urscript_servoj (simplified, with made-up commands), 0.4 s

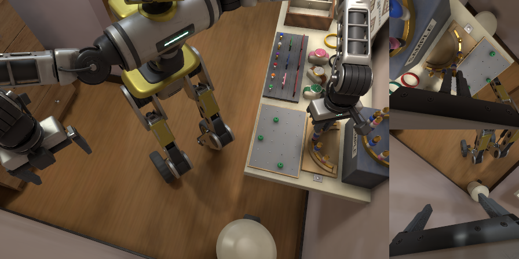R joints 36 115 -8 120 -56 104 -155, 252 -392 271, 0 0 -100, 0 100 0, 110. L joints 109 41 -113 91 -75 80 21, 487 212 108, 0 0 -100, -42 -91 0, 12. Torso joints 355. Base. Camera 627 -238 812, -43 20 -88, 56 82 -9
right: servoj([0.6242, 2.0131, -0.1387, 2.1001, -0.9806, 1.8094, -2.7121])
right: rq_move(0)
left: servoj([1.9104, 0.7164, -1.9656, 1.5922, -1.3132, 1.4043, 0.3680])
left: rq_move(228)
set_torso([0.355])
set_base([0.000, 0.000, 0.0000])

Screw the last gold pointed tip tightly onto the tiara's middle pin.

right: servoj([0.6231, 2.0143, -0.1366, 2.0989, -0.9792, 1.8107, -2.7124])
left: servoj([1.8642, 0.7334, -1.8925, 1.6001, -1.3584, 1.4408, -0.5325])
left: rq_move(255)
set_base([0.000, 0.000, 0.0001])
